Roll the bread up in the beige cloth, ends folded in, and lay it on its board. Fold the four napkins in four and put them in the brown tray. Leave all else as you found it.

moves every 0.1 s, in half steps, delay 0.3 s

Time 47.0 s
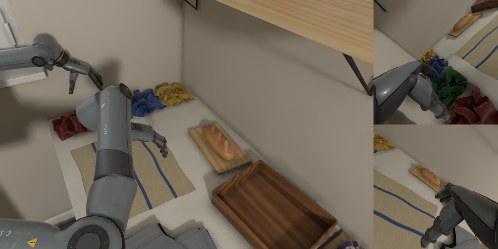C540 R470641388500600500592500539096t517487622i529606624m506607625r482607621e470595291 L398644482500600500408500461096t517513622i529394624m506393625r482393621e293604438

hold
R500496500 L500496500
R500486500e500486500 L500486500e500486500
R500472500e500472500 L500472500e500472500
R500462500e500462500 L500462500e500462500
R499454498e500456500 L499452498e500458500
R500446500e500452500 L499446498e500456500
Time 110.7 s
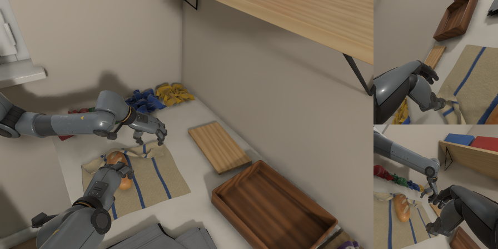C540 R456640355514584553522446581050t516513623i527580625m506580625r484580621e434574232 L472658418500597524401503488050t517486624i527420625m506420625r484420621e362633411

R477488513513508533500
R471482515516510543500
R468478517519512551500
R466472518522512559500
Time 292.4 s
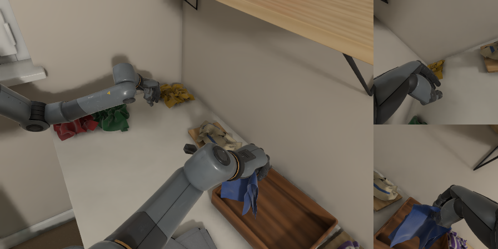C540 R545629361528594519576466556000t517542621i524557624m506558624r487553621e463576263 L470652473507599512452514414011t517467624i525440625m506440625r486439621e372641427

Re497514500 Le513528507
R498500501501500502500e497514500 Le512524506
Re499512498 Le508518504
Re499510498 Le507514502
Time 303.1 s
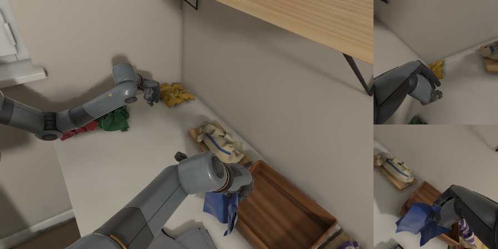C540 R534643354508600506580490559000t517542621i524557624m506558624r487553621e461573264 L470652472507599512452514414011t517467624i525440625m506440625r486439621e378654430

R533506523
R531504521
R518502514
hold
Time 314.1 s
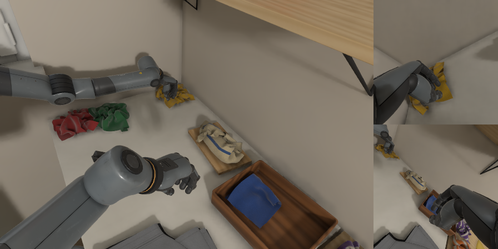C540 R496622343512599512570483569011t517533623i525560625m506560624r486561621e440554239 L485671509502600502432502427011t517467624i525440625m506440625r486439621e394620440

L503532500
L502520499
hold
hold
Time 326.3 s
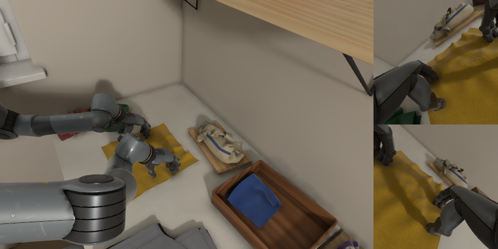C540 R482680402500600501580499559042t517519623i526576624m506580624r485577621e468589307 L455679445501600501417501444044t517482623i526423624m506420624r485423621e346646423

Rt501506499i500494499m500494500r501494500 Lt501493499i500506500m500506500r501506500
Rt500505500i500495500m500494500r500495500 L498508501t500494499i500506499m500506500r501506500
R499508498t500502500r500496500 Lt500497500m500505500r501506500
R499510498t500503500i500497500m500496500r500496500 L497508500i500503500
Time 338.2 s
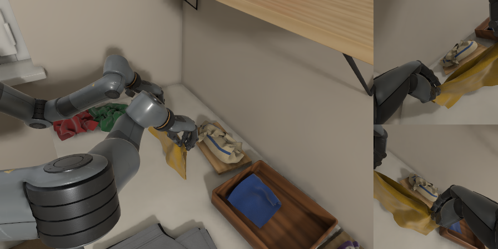C540 R500640397504600503585495553000t517542621i524557624m506559624r487554621e470565295 L474642442503600502415504447000t518458622i524443624m506441624r487447621e374639430

hold
hold
hold
hold
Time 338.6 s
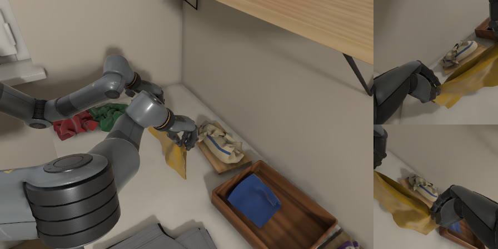C540 R500640397504600503585495553000t517542621i524557624m506559624r487554621e470565295 L474642442503600502415504447000t518458622i524443624m506441625r487447621e374639430

hold
hold
hold
hold
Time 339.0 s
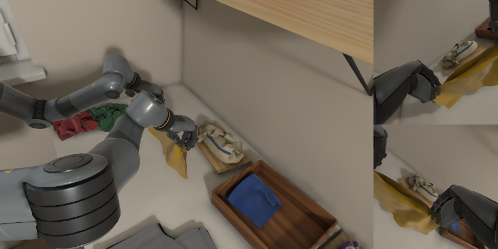C540 R500640397504600503585495553000t517542621i524557624m506559624r487554621e470565295 L474642442503600502415504447000t518458622i524443624m506441624r487447621e374639430

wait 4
R499516498502502499500 L496514498502502499500
R495532496 L492528496502504496500
R491538494500502497500e502518503 L490534493504504495500
R488532494500502497500e501512502 L486530491504504495500
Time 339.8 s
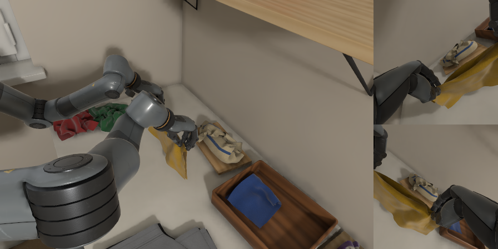C540 R500640397504600503585495553000t517542621i524557624m506559624r487554621e470565295 L474642442503600502415504447000t518458622i524443624m506441625r487447621e374639430

R483528491502502496500 L479526489502502496500
R477524487504502495500 L475522487502500496500
R475520484 L472518483504500495500
R471520482502500496500 L471518482502500496500
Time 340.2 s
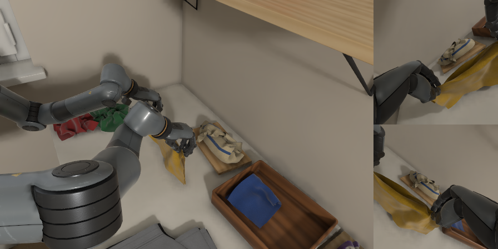C540 R498647396506600503586493551000t517542621i524557624m506559624r487554621e470569296 L472648441507600504414508449000t518458622i524443624m506441624r487447621e367642429

R471518482504500495500 L471518482502500496500
R471520485504500495500 L471518485502500496500
R471520485502500496500 L472520483502500496500e457504493
R469520483502500496500 L472520483502500496500
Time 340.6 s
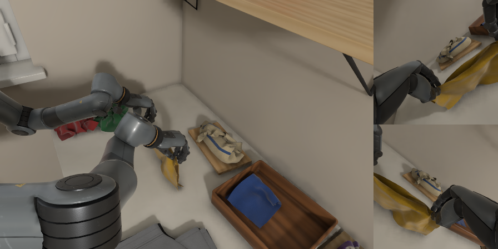C540 R493652393509599505586489550000t517542621i524557624m506559624r487554621e470573293 L467652438510599506414512450000t518458622i524443624m506441624r487447621e359645426

R472522483502500496500e500512493 L473520485504500495500
R472524483502500496500e500514493 L473522485504500495500e477502493
R473522485504500495500e500518493 L473524485502500496500e456502486
R473522485504500495500e498520491 L472522483502500496500
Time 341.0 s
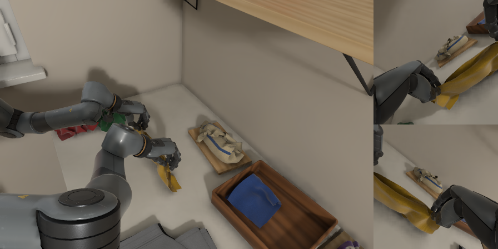C540 R486656390513599508585485550000t517542621i524557624m506559624r487554621e470576290 L460656434513599508415515450000t518458622i524443624m506441624r487447621e350646424

R472522483502500496500e498522494 L472522483504500495500
R472524483502500496500e498522494 L473524485504500495500
R473526485504500495500e498522497 L475524487502500496500
R475526487504500495500 L475524487502500496500
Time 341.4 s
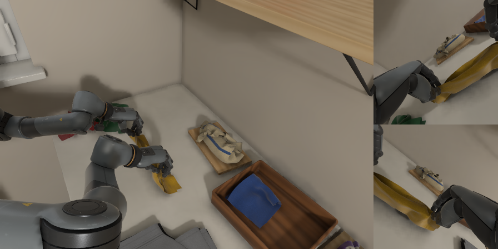C540 R481661387517598510585481549000t517542621i524557624m506559624r487554621e470580288 L455661431517598510415519450000t518458622i524443624m506441624r487447621e341647421

R473528485501500494500 L476526485504500495500
R473528485502498493500 L476528485504500495500
R476526485504500495500 L475526487502500493500
R476526485504500495500 L475526487
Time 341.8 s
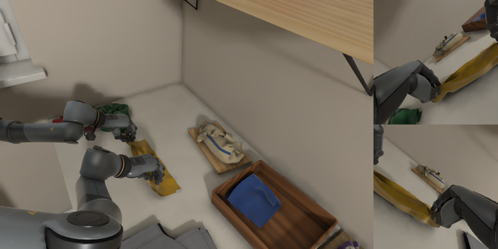C540 R474667383521597512584476549000t517542621i524557624m506559624r487554621e469586287 L449667427521597512416524451000t518458622i524443624m506441625r487447621e329646416

R475524487e497518502 L476524485502500496500
R473524485502500496500 L476524485502500496500
R472522483 L473522485502500496500
R473522485502500499500 L473520485
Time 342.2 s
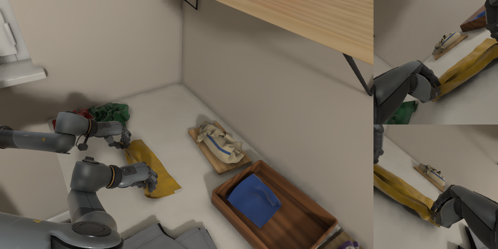C540 R470672380525596514583472548000t517542621i524557624m506559624r487554621e468591287 L444672425524596514417528451000t518458622i524443624m506441625r487447621e323645413

R483512491 L483512491
hold
hold
hold
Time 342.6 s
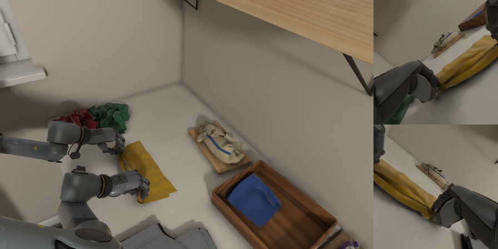C540 R464677377526595516582469548000t517542621i524557624m506559624r487554621e467595287 L439677422527595516418531452000t518458622i524443624m506441624r487447621e316643408

hold
hold
R499500498t502512495i499491496 L497500500t501488495i499509497
R496500498t501504499i500496498m500498499r500503500 L495500496t500496499i500504499m500503499r500496500
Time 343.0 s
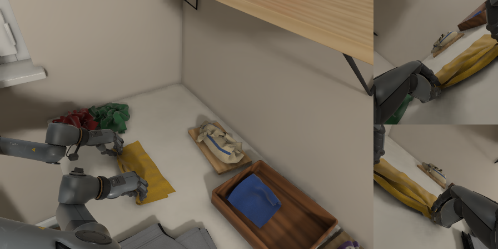C540 R463677376526595516582469548000t517542621i524557624m506559624r487554621e467596286 L438677421527595515418531452000t517458622i524443624m506441624r487447621e315642408

R492500496t500490502i501506500m500505500r499510500 L492498496t500510501i501494500m500494500r499490500
R490496493i500504500m500502500r499508500 L491498494t499509501i500497500m500498500r499493500
R490496493t500483502i501510501m500508501r499510500 L490496493t499515502i501491501m500492501r499492500
R490496493t500493501i500503501m500502501r500503500 L488494491t500506501i500497500m500498500r500497500
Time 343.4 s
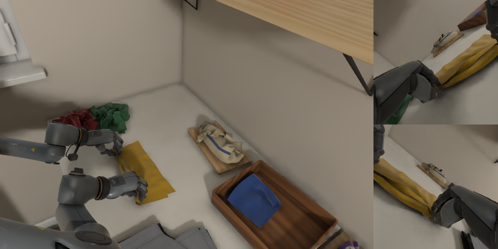C540 R463677376526595516582469548000t517542621i524558624m506559624r487554621e467596286 L437677421527595516418531452000t517458622i524443624m506442624r487446621e315642407

R487494493499500498500t500492500i501506500m500506500r499507500e501496502 L487494493t500508500i501493500m500493500r499492500
R483492491t500499500i500501500m500502500r500502500e501496502 L484494492t500501500i500498500m500499500r500497500
R477492490t500494500i501507500m500507500r499507500e500498497 L477492487t500506500i501494500m500494500r499493500e479488496
R473490485t500490500i501511500m500511500r499510500e500500493 L473488485t500510500i501490500m500490500r499490500e475486497
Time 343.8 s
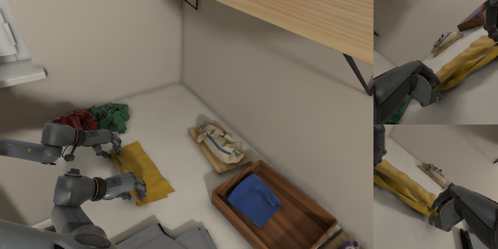C540 R460676375526595516582469548021t517528624i525565625m506565625r486565621e467596285 L435676420527595515418531452019t517471624i525436625m506435625r486437621e313641406

R476480485t500488500i501512500m500512500r499510500e501496492 L475480487t500513500i501488500m500487500r499489500e476486495
R482470489r499508500e503488490 L482470489r499491500e485490497
R489464496496500508500e504474489 L491464494496498508500e506502508
R500460500491500517500 L500460500491498517500r500498500
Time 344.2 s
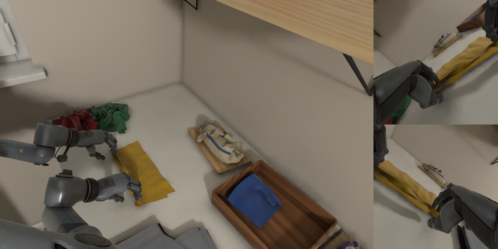C540 R456674372527595516582469548034t517522624i526572625m506572625r485572621e467596285 L430674417527595516418531452032t517477623i526429624m506429625r485428621e308638405

R509460506487500520500 L511460504489500521500
R513466507489500518500 L515466506490502520500
R509478506494500512500 L511478504494502512500
R502490503
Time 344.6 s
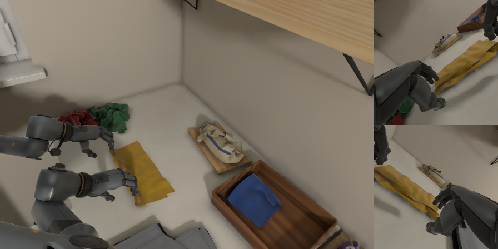C540 R453666371519597511584478549050t517514624i527580625m506580625r484580621e468589282 L428666416519597511416522450050t517486623i527421624m506420625r484420621e312640408

hold
hold
R513500507496498505500t500504500i500497500m500497500r500497500 L513500500496500505500t500496500i500503500m500503500r500503500
R525502513493496510500i500499500m500499500r501494500 L527502502493500510500t500494500i500505500m500505500r500505500
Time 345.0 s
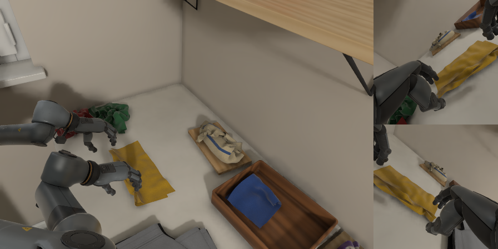C540 R455662372512599507585486550050t517514624i527580625m506580625r484580621e468585281 L430662416512599507415514450050t517487623i527421624m506420625r484420621e317643410

R531502517494496512500t500510499i500495500m500497499e504472505 L531504504493500513500m500505500r500505500
R528502517494496512500t500504500m500495500e503476508 L528506504493500513500t500496500i500505500m500505500r500505500
R520510513493496508500t500503500i500495500m500495500r500495500 L518512504494500509500t500496500i500504500m500505500r500505500
R513520507496498505500t500502500i500495500m500495500 L511522504i500504500m500505500r500505500
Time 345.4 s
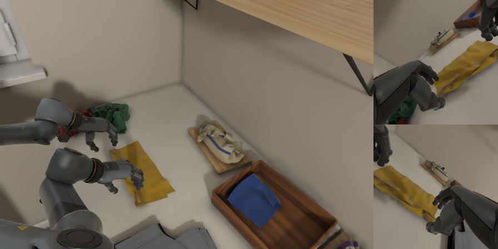C540 R457662373509600505585490552046t517516624i526578625m506579625r485577621e469584281 L432662416508600505414510450045t517484623i526423624m506422625r485422621e322645411

R511528504t500499500i500499500m500499500 L509526506498500501500t500499500i500500501m500501500r500503500
R508528504500500503500t500508498i500496499m500498499 L509526506497500502500t501495499i500503499m500502499
R503526500t500501500i500498500m500498500 L500524500t500499500i500501500m500501500
R495524496498500501500t500503500i500497500 L491522494t500497500i500503500m500502500
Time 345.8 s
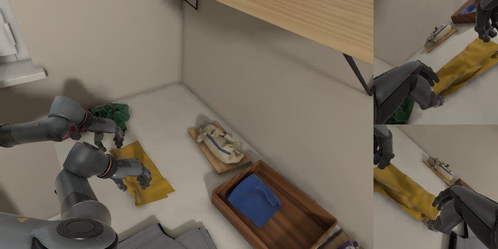C540 R462665376502600501584498554035t517521623i526573625m506573625r485571621e469581283 L436665417501600501414502449034t517479624i526428624m506429625r485429621e330648412

R486522491t501509498i500494499m500497499 L486522491t501491498i500506499m500503499
R482520489t500500501i500499500m500499500 L483520491t500500501i500499500m500499500
R480520490t500497501i500502500e498512501 L482520489i500498500m500499500
R480520490e498512504 L482520489t499505501
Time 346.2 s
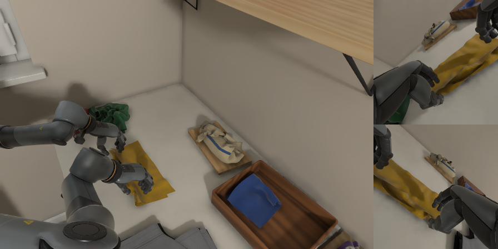C540 R462671376500600500584500554030t517524623i526570624m506571624r485570621e469585284 L437671417500600500414500449030t517477623i526430625m506430625r485430621e329647411

R480520487e497514500 L479520489
R482518489e497514500 L482516489
R487512493 L490510493
L496504498
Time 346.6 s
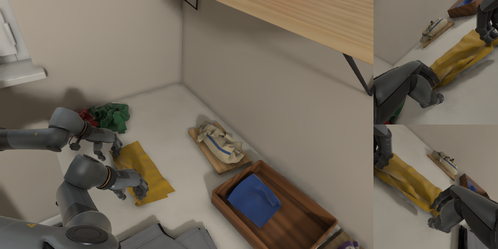C540 R457676373500600500584500554029t517525623i526570624m506570624r485570621e468589283 L432676415500600500414500449029t517476624i526430624m506430624r485430621e322645409

hold
hold
hold
R500500500 L500500500
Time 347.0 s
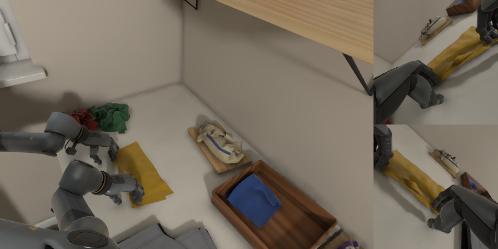C540 R455678372500600500584500554030t517524623i526570624m506570624r485570621e468590283 L430678413500600500414500449030t517477624i526430624m506430624r485430621e320645408

R499504498 L500504500
R499506498 L497508500
R499506498
R498506497 L497504500
R499504496i500500501 L497504500
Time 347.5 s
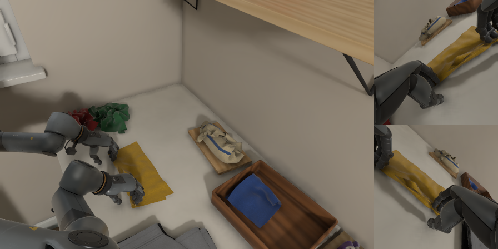C540 R455678372500600500584500554030t517524623i526570624m506570624r485570621e468590283 L430678414500600500414500449030t517477624i526430624m506430624r485430621e320645408

L497504500
R500504497m500500501 L497504500
R498504497
L497504500
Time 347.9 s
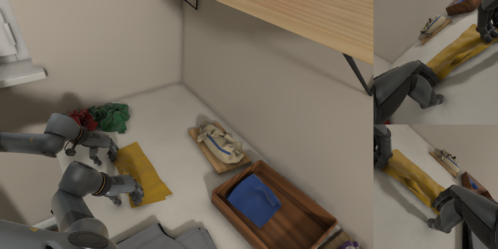C540 R455679371501600500584499554029t517524624i526570624m506570624r485570621e468591283 L429679413500600500414500449030t517476624i526430624m506430624r485430621e319644408

R498502497 L496504501t500501500
L496504501
R499504498
L497504500
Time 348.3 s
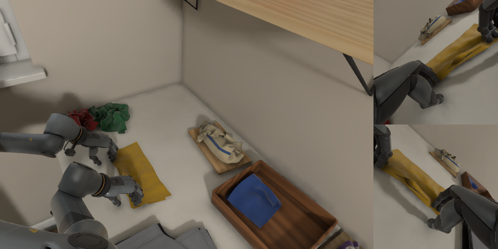C540 R455679371501600500584499554030t517524624i526570625m506570625r485570621e468591283 L429679413501600500414500449029t517476623i526430624m506430624r485430621e319644408

Ri500499499 Li500500501
Lt500502501
hold
Rm500501500 Lt500501500
Ri500501500 Lt500499500
R500490500 L500492503
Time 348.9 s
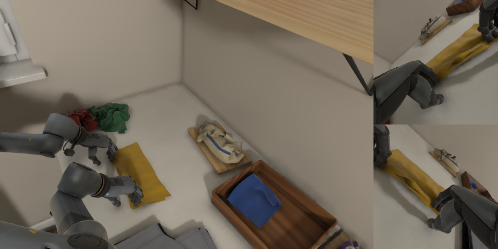C540 R455679371501600500584499554029t517524624i526569624m506570625r485570621e468591283 L429679413501600500414501449030t517477624i526430625m506430624r485430621e318644408

R501466502 L503468508
R502454506500494500500 L512450519501496502500i500501499m500501500r500501500
R503458508502482499500 L517452529502492499500
R506466511502472499500e502460486 L522458539503490498500t500497499i500503499m500499500r500504500
R508472514502470499500m500499500 L527464545505488496500t500493499i500505500m500501500r501506500
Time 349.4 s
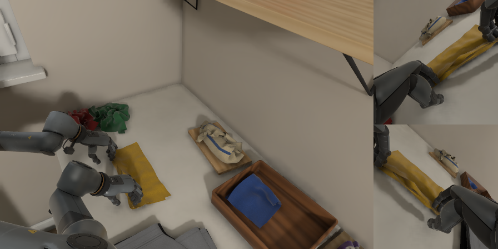C540 R455676371500600500584500554030t517524624i526570624m506571625r485570621e468589282 L429676414501600500414500449030t517476624i526430625m506430624r485430621e319644408

R507478515502470499500 L529468551504488495500t500499499i500499500m500499500r500503500
R507480515503470498500 L530468553504488495500t500494499i500502500m500502500r500499500
R507480515503468498500 L530468553505488496500t500500501i500501500r500499500
R507480515502468499500 L530470550505490496500t500499500i500501500m500501500
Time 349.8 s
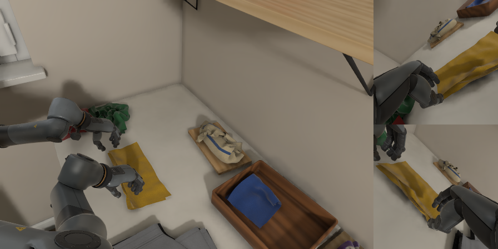C540 R456668373501600501573498568030t517524624i526570624m506570625r485570621e468582279 L434666422502600502418503443025t517473623i525433624m506431624r486434621e327647410

R506484518502470499500t500498500i500501500m500502500r500501500e501470502 L532472551505490496500t501494499i500504499m500502500r500501500
R504488522503470500500 L534476552503490498500t500501500i500499500m500500501
R502492526500470500500t500497500i500503500m500503500r500503500 L537478552503492498500t500496500i500502500m500501500r500501500
R502498526500470500500 L537478552503494498500t499503501i500500501m500502500r500501500
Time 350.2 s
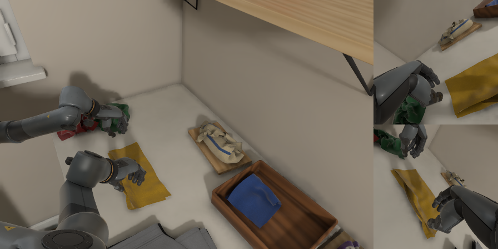C540 R457664376502600503555496584029t517524624i526570624m506570625r485570621e468577277 L440660434505600505423507437021t517471623i525434624m506432624r486434621e336648414

R502502529498470501500t500496500i500504500m500504500r500504500 L537478552503494498500t500499500m500502500r500501500
R500504530498470501500m500503500 L539480551505492496500t500494498i500504499m500503499r500501500e543494530
R501504532500470500500t500496500i500504500m500504500r500504500 L539480551505492496500t500501500i500501500m500501500r500501500
R501504532500470500500t500497500 L539480551502494496500t500498500i500502500r500501500
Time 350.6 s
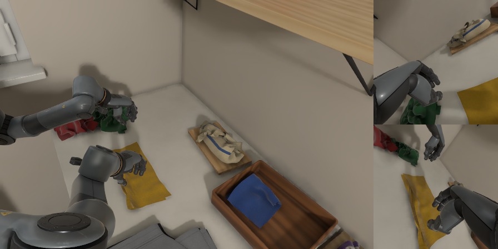C540 R458662382502600504534495594035t517521624i526573624m506573625r485573621e469572280 L448655445506600507427509432017t517468623i525436624m506433624r486435621e346648418

R501502532498470501500t500496500i500504500m500504500r500504500 L537478552502494496500t500503501i500499500m500501500r500501500
R500504530497468500500 L536480550503492498500t500499500i500501500m500501500r500501500
R501504532499468498500t500496500i500504500m500504500r500504500 L537480552503492498500t500495499i500504499m500502500r500501500
R500504533500470500500 L539480551505494496500t500501500i500499500m500499500r500501500
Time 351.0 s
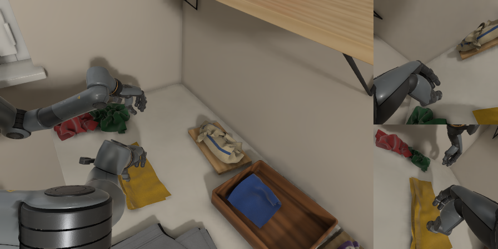C540 R458663389500600503509497600044t517517624i526577624m506577625r485577621e470566291 L458650458508599510432513428014t517467623i525438625m506435624r486436621e359645425

R500506530498470501500t500495500i500504500m500504500r500504500 L539480551505494496500t500497500i500502500m500501500r500501500
R499508528498470501500 L539480551503492498500t500503501i500499501m500502500r500501500
R501514527500470500500t500496500i500503500m500503500r500503500 L537478552503492498500t500499500i500501500m500501500r500501500
R501522522500472500500t500498500 L536478550502492496500t501494498i500504498m500503499r500501500
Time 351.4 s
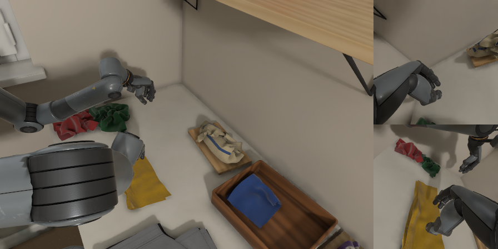C540 R458664395500600502488498599051t517513624i527581624m506581625r484581621e469561300 L465646468509599512435515425010t517465623i525440624m506437624r486437621e366642429

R501536514499472498500 L538480549504492495500t500501500i500501500m500499500r500501500
R499548508499472498500 L539480551505494496500t500498500i500502500m500501500r500501500
R498542504500480500500 L530484540503496498500t500495499i500503500m500502500
R500522500500492500500 L513492517t501489497i500506498m500503499
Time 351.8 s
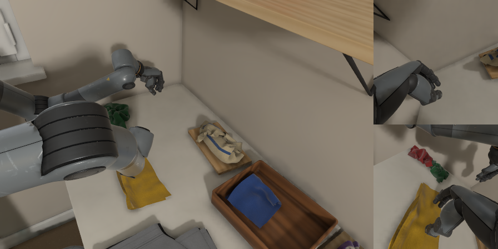C540 R458668401499600501466498594059t517509624i527584624m506584625r484584621e466559314 L474642480510598514440517422009t517464623i525441624m506438624r486438621e375637433

Lt500504501i500497500m500501500
Li500495501m500500501
hold
hold
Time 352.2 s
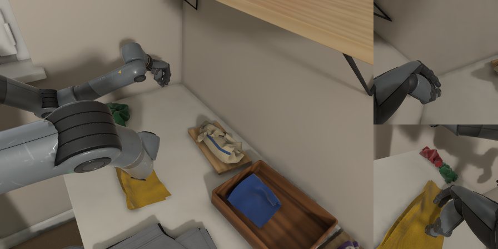C540 R458676402499600501452499588060t517509624i527585624m506585625r484585621e465564321 L480639488511598516443520420000t517459621i524444623m506440624r486439621e382632436

hold
L502502499
hold
hold
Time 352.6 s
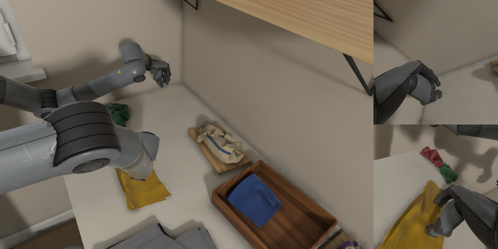C540 R458676402499600501453499588060t517509624i527585624m506585625r484585621e465564320 L480639487511598517443520420010t517466623i525440624m506440625r486439621e382632436

hold
R498502501
R489512496
R483520491
R488518491
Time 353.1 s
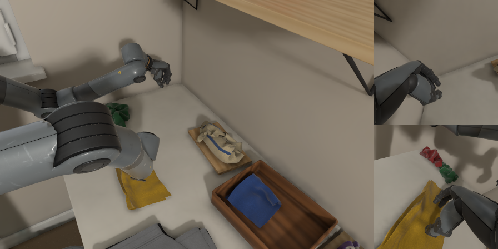C540 R458676402499600501453499588060t517509624i527585624m506585625r484585621e465564320 L480639487511598517443520420010t517466623i525440624m506440625r486439621e382632435

R495512496
R499508498
R500506500
R500508500
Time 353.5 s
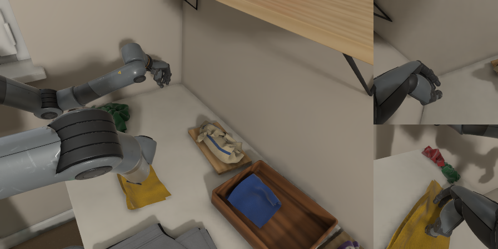C540 R456679401499600501453499588060t517509624i527585624m506585625r484585621e465567319 L480639487511598517443520420010t517466623i525440624m506440625r486439621e382633435

hold
hold
Rt500503500i500498500m500498500r500498500
Rt500507500i500496500r501494500
